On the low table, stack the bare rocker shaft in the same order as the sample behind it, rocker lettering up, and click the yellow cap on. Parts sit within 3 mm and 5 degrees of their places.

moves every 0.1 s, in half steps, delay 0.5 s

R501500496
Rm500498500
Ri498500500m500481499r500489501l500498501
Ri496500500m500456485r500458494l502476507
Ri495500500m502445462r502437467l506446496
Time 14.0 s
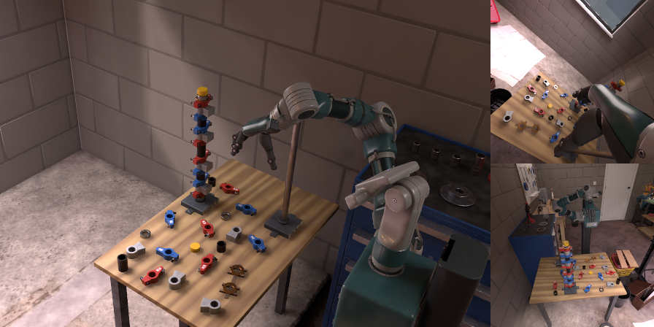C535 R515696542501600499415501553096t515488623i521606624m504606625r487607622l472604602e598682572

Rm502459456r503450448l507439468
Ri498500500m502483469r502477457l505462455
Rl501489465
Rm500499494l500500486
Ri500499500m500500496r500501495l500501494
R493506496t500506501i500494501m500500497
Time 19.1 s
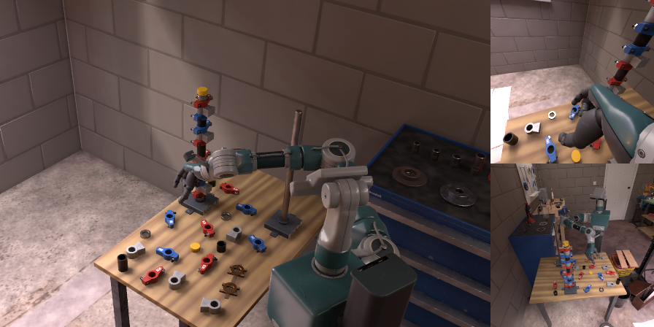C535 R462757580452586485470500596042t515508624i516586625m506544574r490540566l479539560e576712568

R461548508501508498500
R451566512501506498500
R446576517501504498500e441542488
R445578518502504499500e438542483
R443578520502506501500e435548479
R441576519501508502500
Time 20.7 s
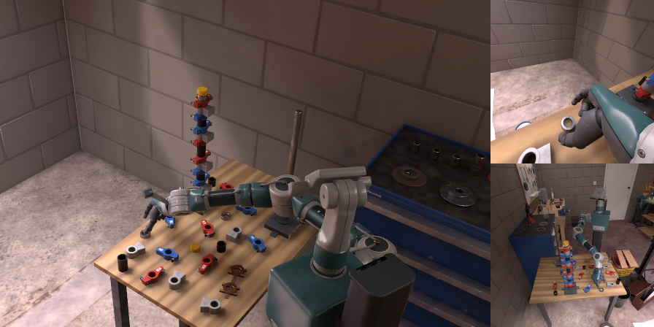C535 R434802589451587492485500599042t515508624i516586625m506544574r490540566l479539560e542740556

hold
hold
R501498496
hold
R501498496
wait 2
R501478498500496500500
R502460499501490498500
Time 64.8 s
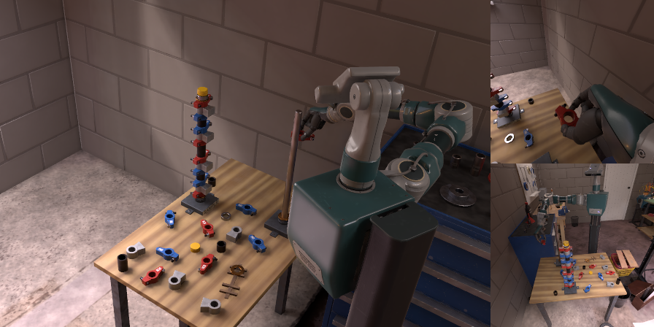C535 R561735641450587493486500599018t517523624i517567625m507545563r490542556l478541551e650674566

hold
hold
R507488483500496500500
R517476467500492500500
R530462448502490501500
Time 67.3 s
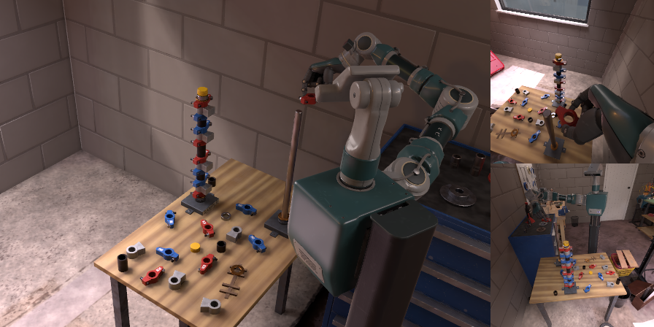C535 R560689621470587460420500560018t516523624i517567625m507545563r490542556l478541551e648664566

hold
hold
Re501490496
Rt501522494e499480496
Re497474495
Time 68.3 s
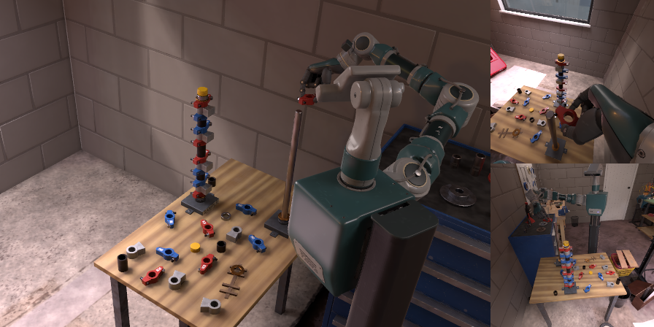C535 R559689621470586460420500560018t517523624i517567625m507545563r490542556l478541551e647660565

R464502455504500499500
R466506458
R475508470e501494498
R486506484
R496506491
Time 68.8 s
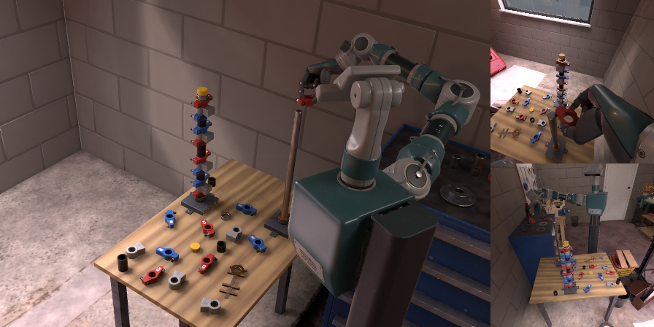C535 R556689617470587461420500560018t516523624i517567625m507545563r490542556l478541551e648660565

R500510494
R499514496
R499518498501500498500
R499536498501496498500
R499556498502494501500
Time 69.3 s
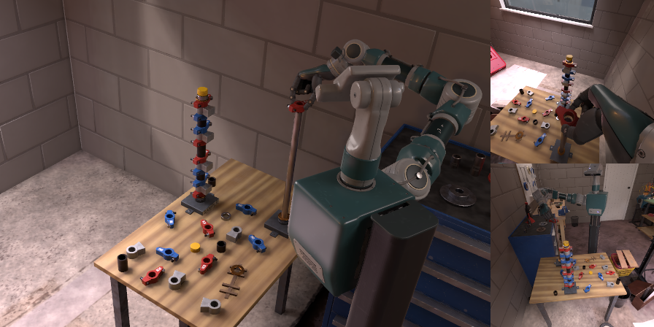C535 R551691611471588462420499560018t516523624i517567625m507545563r490542556l478541551e648659564

R499580498500490500500
R497598497500488500500e493530512
R497606497500486500500e485528517
R497606497502488501500e483530518
R497606495502488501500
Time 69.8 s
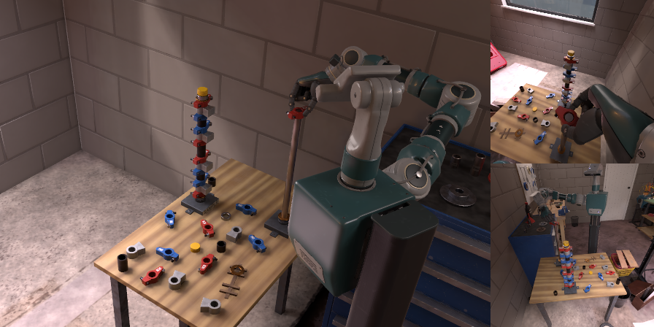C535 R551700611472588461418500558018t516523624i517567625m507545563r490542556l478541551e649662565

R497606495502488501500
R497606497500488500500
R497606497500488500500
R497604495502488501500
R497604495502490501500
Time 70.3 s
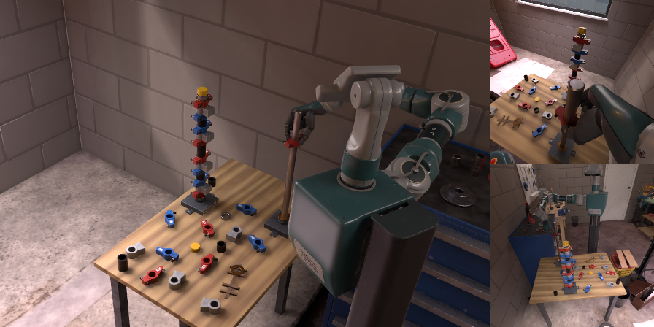C535 R551728611477588458412500548018t516523624i517567625m507545563r490542556l478541551e645670569

R497606495500490500500e467572514
R497608495500490500500e469580506
R499606498502492501500e468582502
R497604495502492501500e460580502
R497596495500492500500e460578495
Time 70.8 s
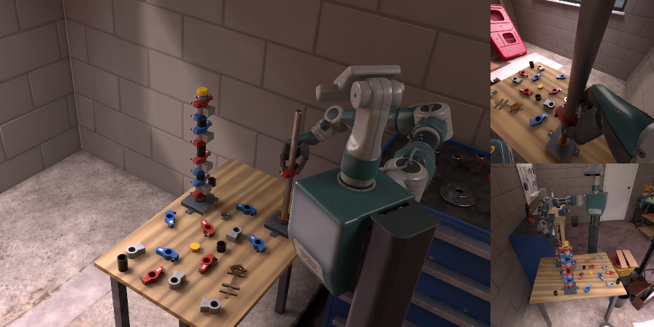C535 R551757611482588456407499537018t516523624i516566625m507545563r490542556l478541551e638683574

R497584495500494500500e460570494
R497562495
R497540495
R499522496e487530494
R499514496t504523494
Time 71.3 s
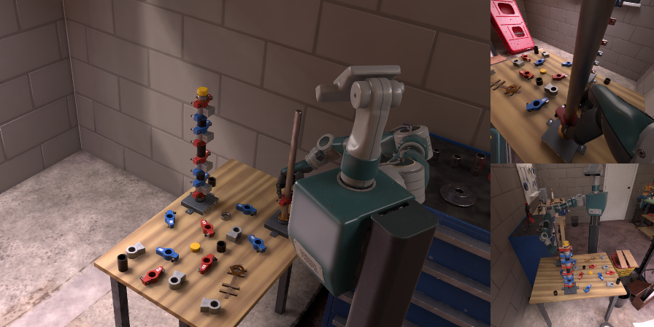C535 R551785611485588454404499529018t516523624i516566625m507545563r490542556l478541551e629704575

R497506495501498498500
R497502495501498498500
hold
hold
R499502496t501512498i500489497
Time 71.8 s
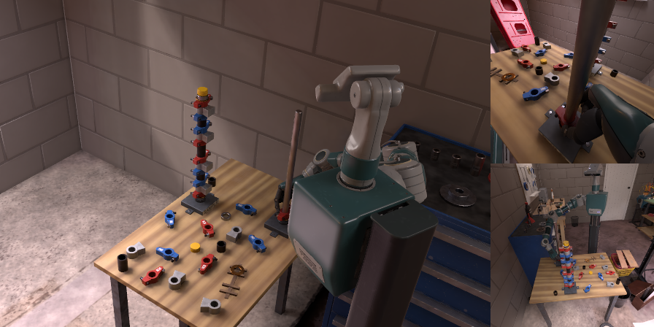C535 R551796610485588454404499528018t516523624i516566625m507545563r490542556l478541551e624713573

R501500498t499500500i500500501
Rt500499500i500501500
Rt500499500i501502500
Rt500499500
R500492500t500498500i500502500
R503482511t499492500i499509500m500499504r500500503l500499502
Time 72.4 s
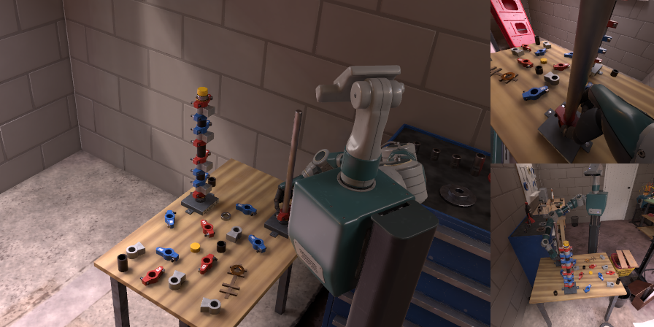C535 R551797611486588454404499527020t517521625i516568626m507545563r490542556l478541551e623713573

R508470523500502500500t499491500i499512500m500500506r500499504l501498505
R517446536500508500500t499494500m500500506r501497504l500499504
R526424542501514498500t499498500m500500506r500499505
R533408530502522499500m500499505r500499505l500500502
R538404506502528499500e581438484
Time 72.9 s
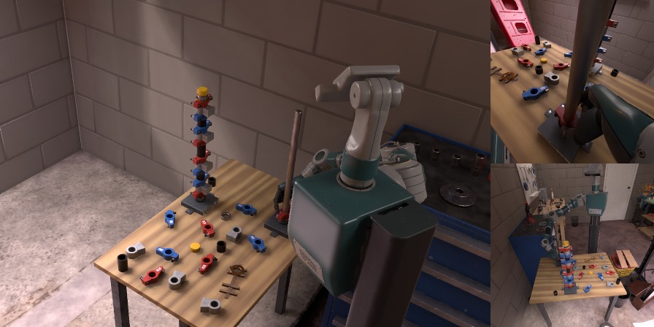C535 R551795612487588454404499527025t516518625i516572626m507544564r490542557l478541552e623713573

R543406480502530499500m500500502e595432470
R541412463502528499500i499500500r500500502l501500502e594434459
R536416450502528501500
R530420442502528501500
R521430437501524498500l500500501
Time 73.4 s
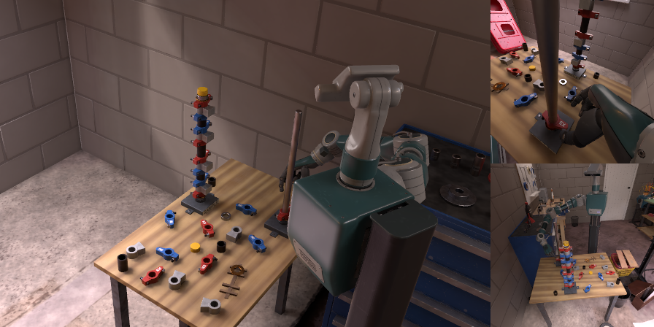C535 R559774620479589459411500545036t515512625i516581626m507543573r490540565l478540557e636701572

R511442437501520498500l500499501
R498454437501518498500
R487462439500514500500
R475472437500510500500
R467482439501510498500
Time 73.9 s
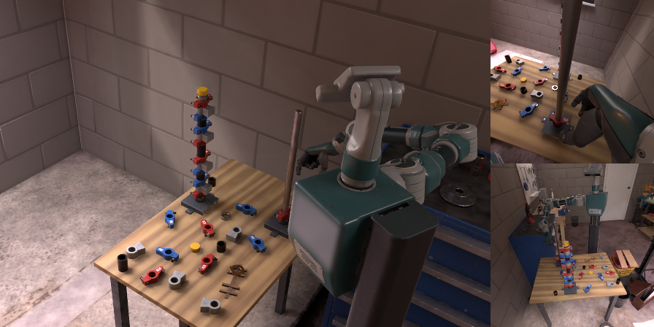C535 R567755608472590467423500564036t515512625i515581626m507544574r490540566l479540559e659686558

R456492441
R449498443500504500500
R445506444498504501500
R442510445
R442514447500502500500
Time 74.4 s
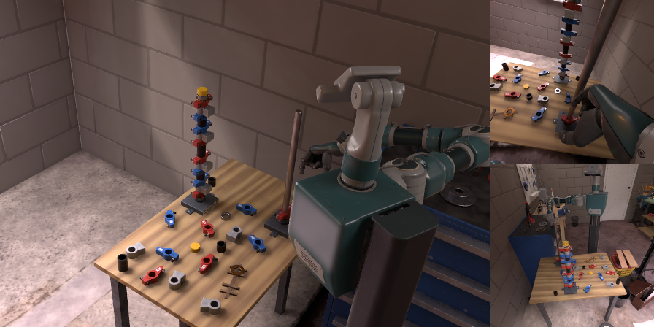C535 R563746592469591472432500573036t515512625i515581626m507544574r490540566l478539560e666683551

R442518447500504500500
R440522445e454520539
R438526444499504502500e447522542
R434532439499506502500e441538542
R431538432499508502500e427554540
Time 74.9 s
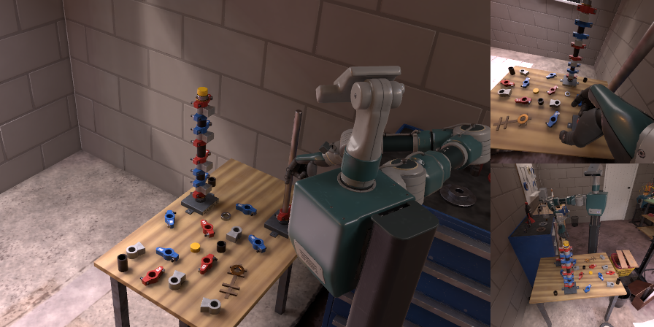C535 R547748577468590472434500576036t515512625i515581626m507544574r490540566l478539560e660686557

R430542428499510502500e422568535
R433544426498512501500e417578525
R437548425498516501500e413586514
R440550424499518502500e410588505
R442552422499518502500
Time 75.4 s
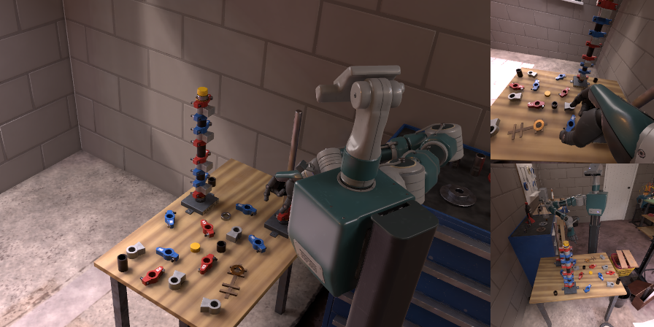C535 R532756563466590473438500578036t515512625i515581626m507544574r490540566l478539560e644695569

R447554421499518504500
R448556422499520504500
R451558421499522502500e415588452
R452562423499522502500e418582443
R454566425499524502500e427578431
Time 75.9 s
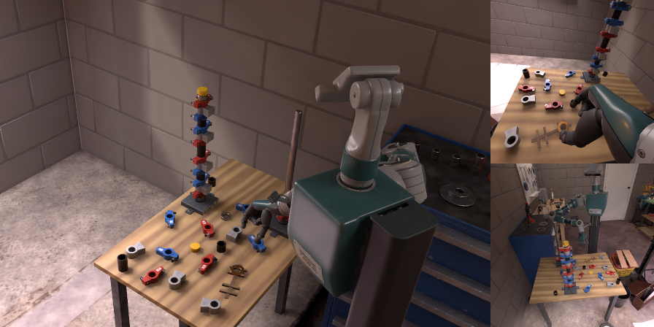C535 R513770541460589477451500587036t515512625i515581626m507544574r490540566l478539560e620718572

R459572429499524502500e436572423
R464576434499524502500e447560421
R473578453499520502500e464546434
R485572471501514502500e480530451
R493556486502508501500
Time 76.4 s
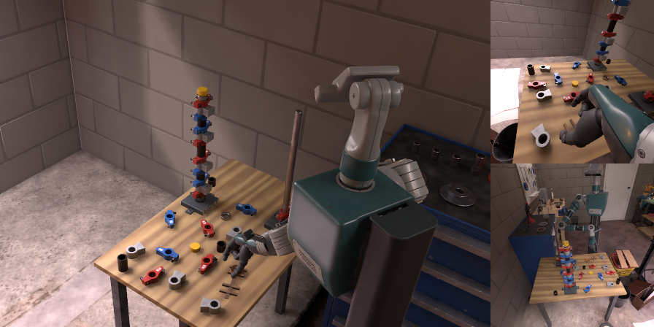C535 R502785524454588484468500595036t515512625i515581626m507544574r490540566l478539560e598742557

R498538493500504500500
R501520498
hold
R500500500
hold
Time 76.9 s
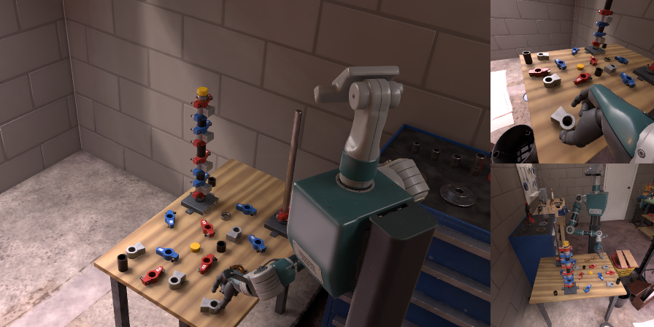C535 R495803513451587492483499599036t515512625i515581626m507544574r490540566l478539560e589753542

hold
hold
hold
R500500500
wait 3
R497504497t500505500i500494500
R497506497t500511500i500489500
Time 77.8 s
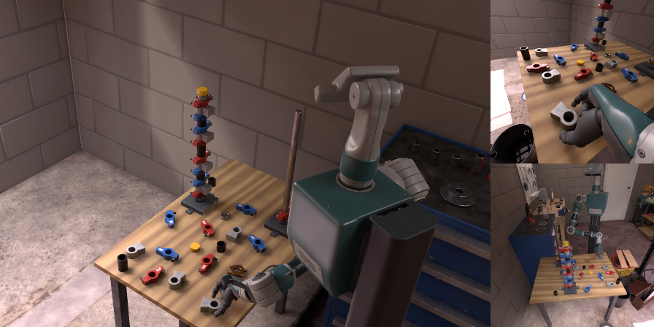C535 R495806513451587492484500599036t515512625i515581626m507544574r490540566l478539560e589754541

Rt500511500i500488500
Rt500511500i500488500
R499500498t500509500i500493500
Rt500504498i501493498r500500499
Rt501514496i503484495m500500498r500500497l501501498
Rt502524492i504474491m500500497
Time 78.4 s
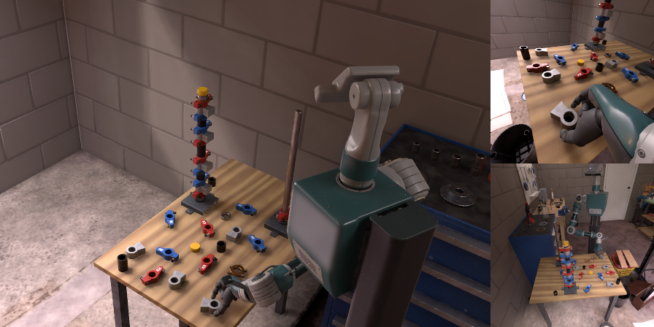C535 R495807513451587492484500599025t515519625i515573626m507544574r490540566l478539560e589754540

Rt503527492i504474491m500500497r500500497l501501497
Rt503528491i505473490m500500497r500500497
Rm500500497r500500497l500500498
R501496498m500500497r500500497l500500498
R502480501500496500500t503527492m500500497r500500497l500500498
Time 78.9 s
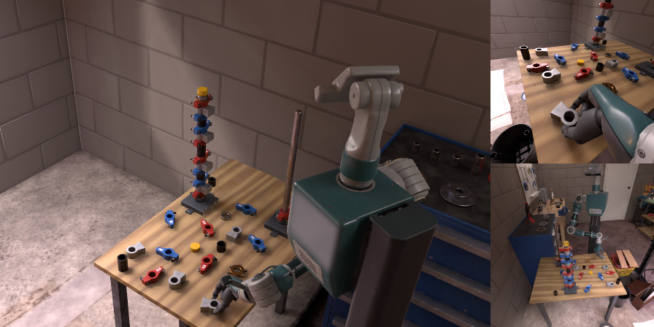C535 R495807513451587492484500599019t515522624i515568625m507544573r490540565l479539558e589754540

R504462507500488500500e508482531
R512450526500480500500t506527492m500500497r500501497l500501498e524464558
R523446546500470500500e543448578
R532440565500464500500m500500497l500501498e562428591
R538438576500462500500e575412592
